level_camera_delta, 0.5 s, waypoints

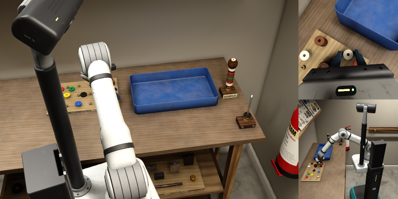R -191 1110 1250, 36 87 33, 68 0 -73, 42. Base. Camera 1138, -1 68 74, 100 2 0

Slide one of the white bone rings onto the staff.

R500501500500499500460 B500500500
